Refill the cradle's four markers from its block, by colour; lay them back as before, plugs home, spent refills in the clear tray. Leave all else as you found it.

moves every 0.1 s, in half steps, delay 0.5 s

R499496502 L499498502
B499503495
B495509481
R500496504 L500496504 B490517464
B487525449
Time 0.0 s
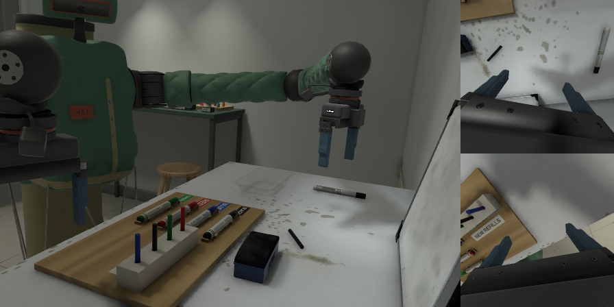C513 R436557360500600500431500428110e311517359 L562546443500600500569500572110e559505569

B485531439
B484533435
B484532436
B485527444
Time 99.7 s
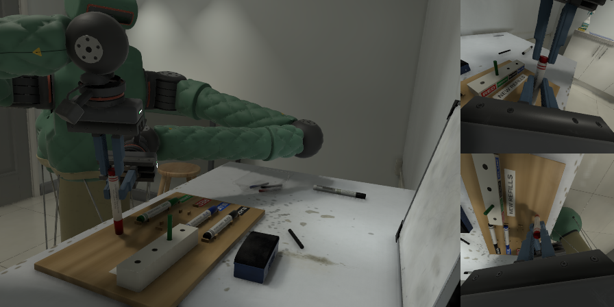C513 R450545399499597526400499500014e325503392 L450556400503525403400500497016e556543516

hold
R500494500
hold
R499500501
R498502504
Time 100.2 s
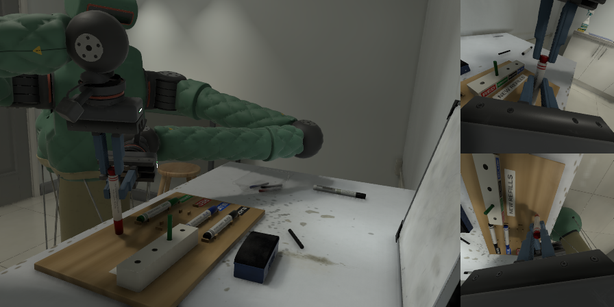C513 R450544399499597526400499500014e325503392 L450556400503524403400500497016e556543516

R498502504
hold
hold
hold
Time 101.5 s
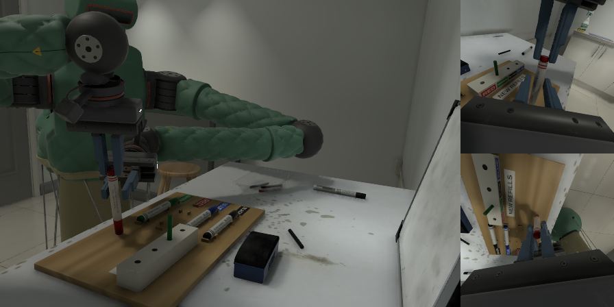C513 R450545399499597525400499500014e325503392 L450556400503524403400500497021e556543517

hold
hold
L499496501500500500480
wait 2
L500498503
R500500503
R500504503
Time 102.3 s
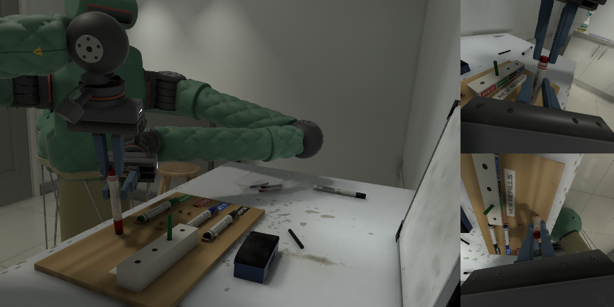C513 R450545399499597525400499500014e325503392 L450556400503524403400500497021e556544517

R498508504
R500514506
R498518507
R498520507
R498520507
L500496500
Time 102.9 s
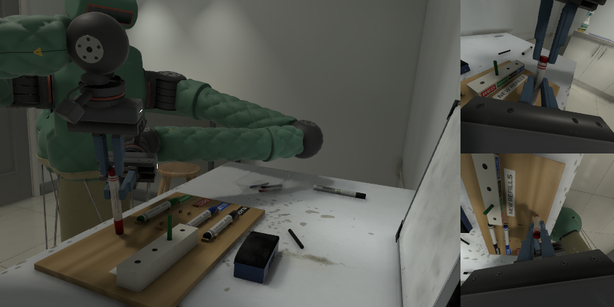C513 R450545399499597525400499500014e325503392 L450556400503524403400500497016e556544516

hold
hold
R498514504
R499502501
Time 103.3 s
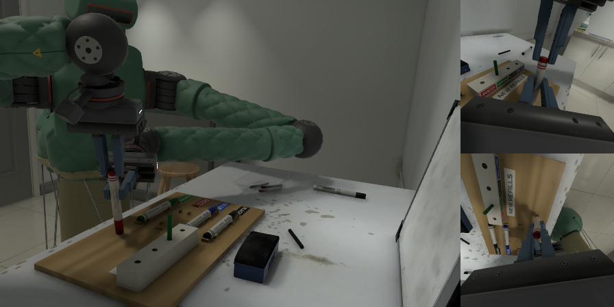C513 R450545399500597525400500500014e324503392 L450556400503524403400501497016e556544517

R500496500
R499496501
hold
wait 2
R499496501499500501512
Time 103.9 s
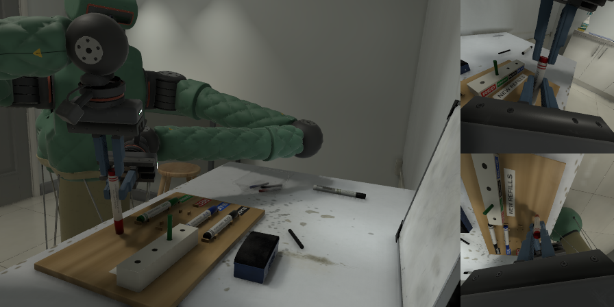C513 R450545399500597526400500500014e325504392 L450556400503525403400500497016e556543516

hold
hold
hold
hold
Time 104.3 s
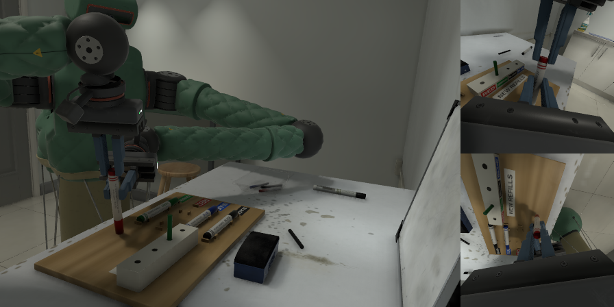C513 R450545399500597526400500500014e325503392 L450556400503524403400500497016e556543516

hold
R500486500
R500466494
R500440484497500500500e513474502 L502490506506498498500
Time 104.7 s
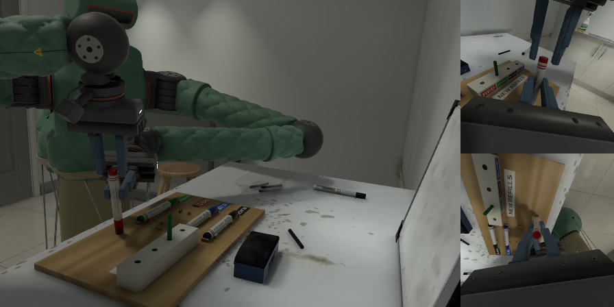C513 R450545399499597525400499500026e325503392 L450556400503524403400500497016e556543516

R496420474492500499500e510460505 L509480510515496492500
R490408461483500499500e504452507 L522474518534490484500
R483414451472500498500e499452508 L537484529554484473500e496412471
R480424448467500499500e495454510 L544492541571484466500e491402468
R485450465476500500500 L549504550581490468500
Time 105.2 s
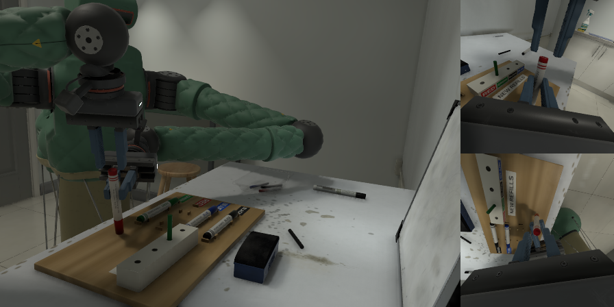C513 R450541398499597525400499500026e325502392 L450556400503524403400500497016e556543516

R491470478483500499500 L552512556587498474500
R496488490 L552526558588514491500
L551540564592528510500
L543554561583536528500
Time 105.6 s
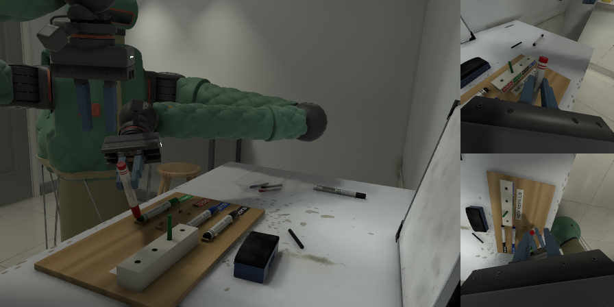C513 R448523388500599510400500500026e324491394 L456552404516549414402517491016e557530513

L534562553572536533500
L523558535547526523500
L512546519522512513500
L502526509507504505500
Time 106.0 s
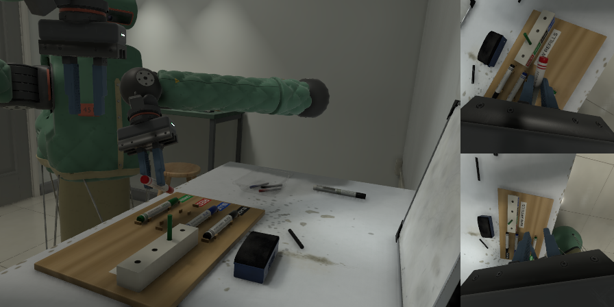C513 R446518384500600500400500500026e322486395 L467557416523588457405530512016e556512511

hold
hold
hold
hold
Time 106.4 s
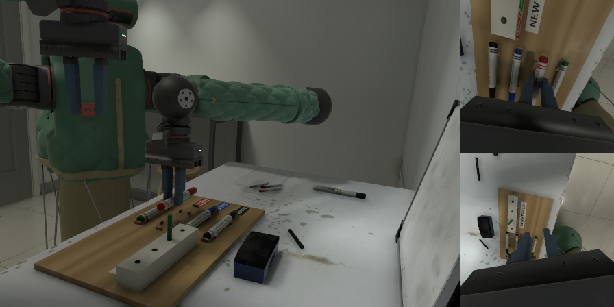C513 R446518384500600500400500500026e322486395 L473569424500600496408502540016e560518517

L499510501501498499500
L497524500
L497528500
L499522501
L500510503
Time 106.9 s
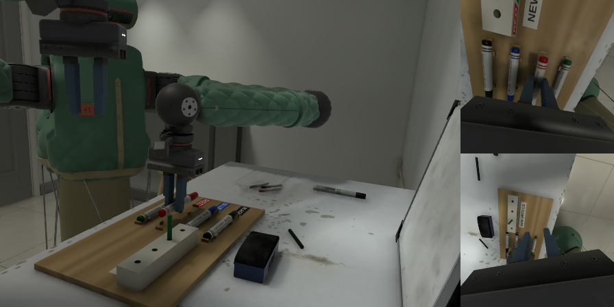C513 R446518384500600500400500500026e322486395 L473571425499600498409500541016e560520518

L500502503
hold
hold
L499498501500500500517
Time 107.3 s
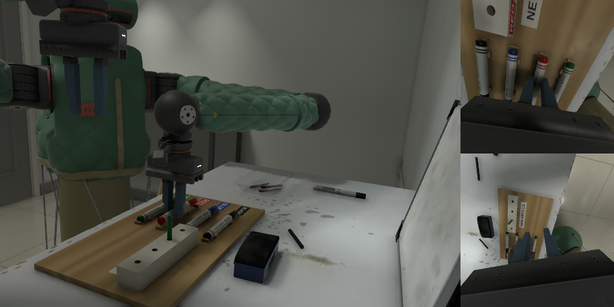C513 R446518384500600500400500500026e322486395 L473576425499600499408500540016e560522517

hold
hold
hold
hold
hold
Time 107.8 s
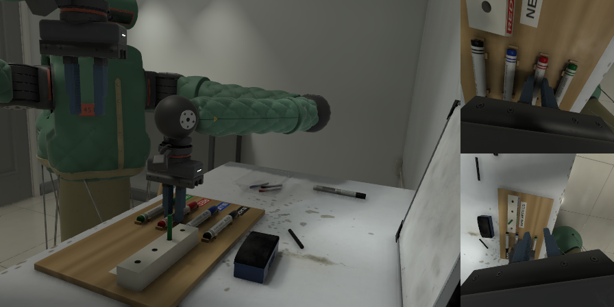C513 R446518384500600500400500500026e322486395 L473577425499600499408500540016e560523517

L497484503
L496462504
L478450511
L452456521501500499500
L442476525
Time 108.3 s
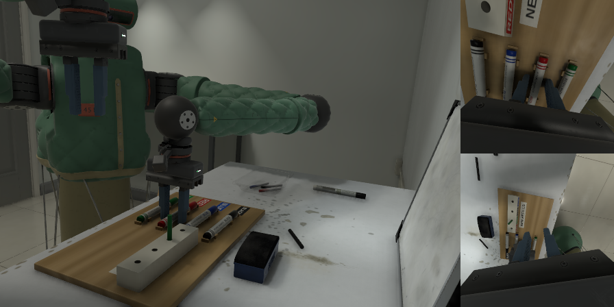C513 R446518384500600500400500500026e322486395 L473578425499600499408500540033e560523517

L453504520501500499500
L471516515503500500500
L488510508
L497500503
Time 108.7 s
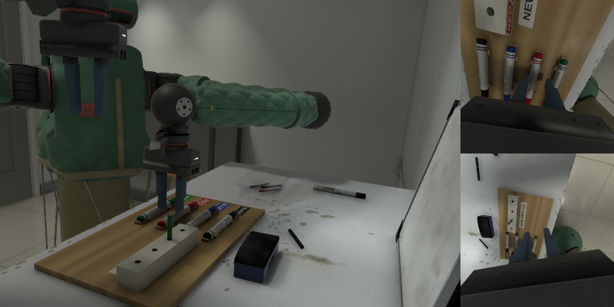C513 R446518384500600500400500500026e322486395 L470571427499600499408500540033e559521517

hold
hold
hold
L500510503499502499493e496506496
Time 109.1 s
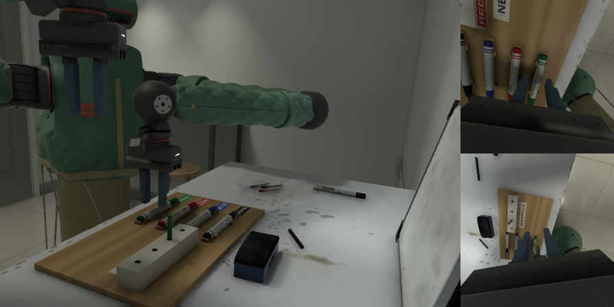C513 R446518384500600500400500500026e322486395 L462571430500600500408500540033e557521512

L500522503e497512497
L500528503e500518500
L499524501e499522499
L499510501e497516497
Le497510497
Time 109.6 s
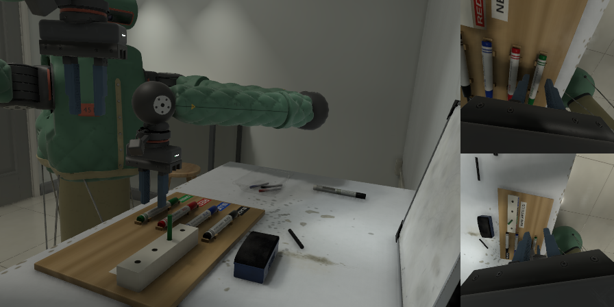C513 R446518384500600500400500500026e322486395 L461571430500600500408500540033e557521512

hold
hold
hold
hold
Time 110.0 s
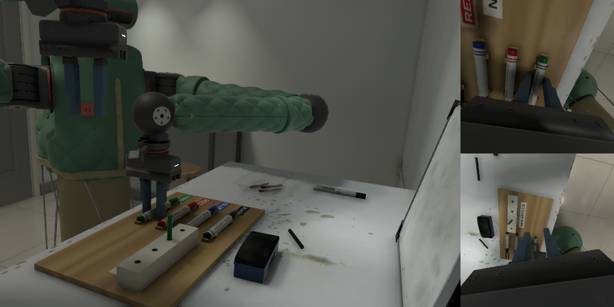C513 R446518384500600500400500500026e322486395 L461577430501600500409500541026e557523512

L500498503500500500475
hold
hold
hold
L499494501
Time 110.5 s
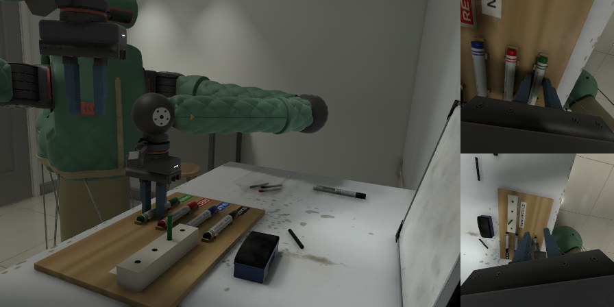C513 R446518384500600500400500500026e322485395 L461577430501600500409501541026e556523512

L500478500
L500458500
L499442499496498498500
L496432493488494495500e496464493
L493430471466482482500
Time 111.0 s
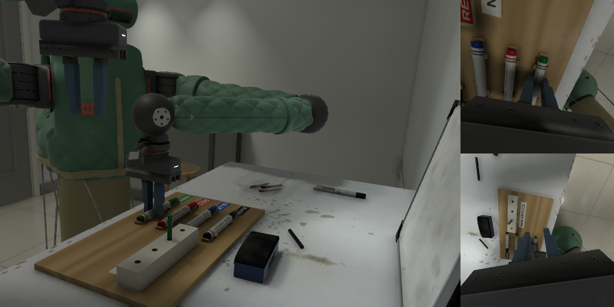C513 R446518384500600500400500500026e322485395 L461577430501600500409500541016e557523512

L490434450441470472500
L484442434421464471500
R500502506503500500500 L482448428410464480500
R506516519508500501500 L476460431408478502500
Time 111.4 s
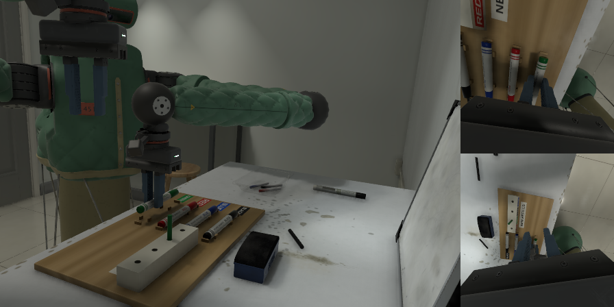C513 R446518384500600500400500500026e322485395 L461570430501600499408501540016e557520512

R511534530517500501500e514518495 L474474435410494519500e513550515
R517554544523500501500e522546489 L475488442416506529500e522580531
R518570554528500502500e525566486 L473496449420516533500e523616544
R515574551527500500500 L475510460434518531500e517628544
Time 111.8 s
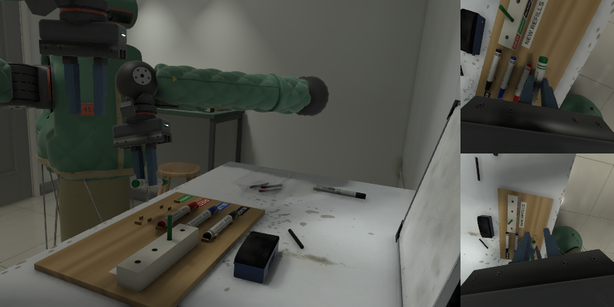C513 R446518384500600500400500500026e322486395 L459557420520591464405528517016e554510508

R509558535516500500500 L484520476453514523500e506606534
R502534520507500499500 L491518490474508513500
R497514511 L496510498
L499502501
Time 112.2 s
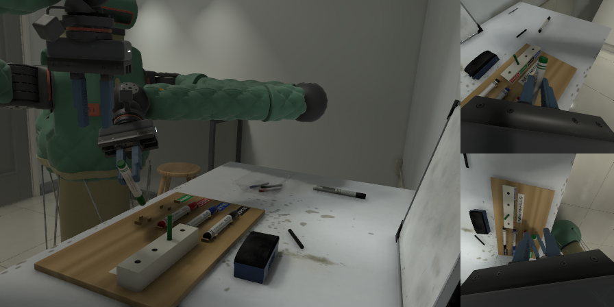C513 R448525389500599511400500500026e324489394 L454551406519555419402520491016e555517509

L499500501500500500500
R501496501
hold
hold
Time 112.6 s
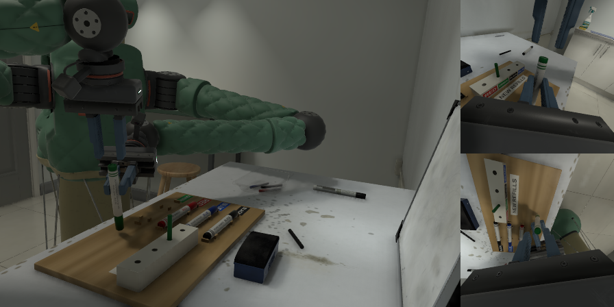C513 R450537396500597523400500500026e325499392 L450554400504526404400501496016e557537515

hold
R500508506500500500496
R501520510
R501526510
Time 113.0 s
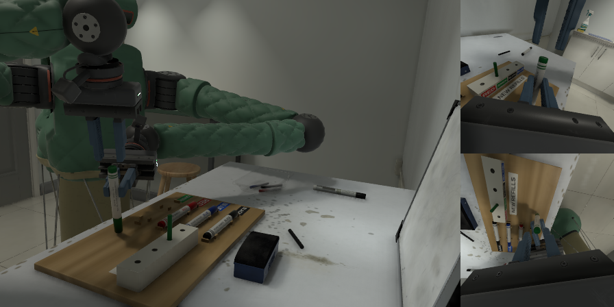C513 R450538397500597524400500500026e325499392 L450555400503524403400500497016e557539516

R499522508
hold
R498502504
hold
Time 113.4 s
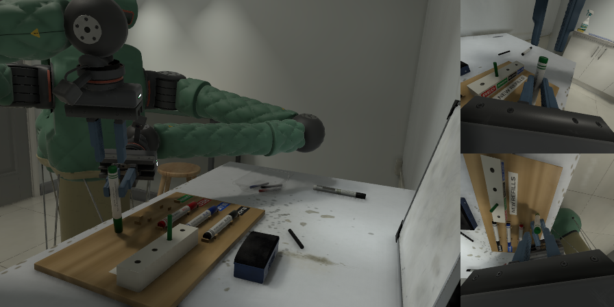C513 R450540398500597524400500500022e325500392 L450555400503524403400500497016e557539516

hold
R501496501500500503478
hold
R500498503500500500500
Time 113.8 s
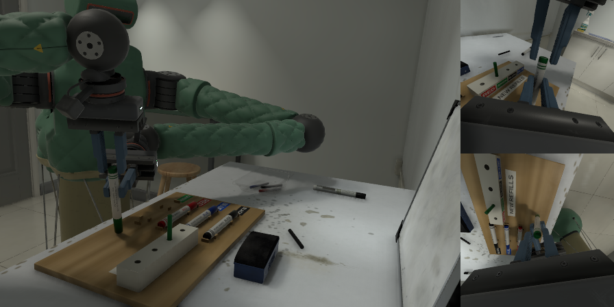C513 R450544399500597524400500500022e325502392 L450555400503524403400500497016e557539516

hold
R499496501
R500486500
R500474497
R501460492
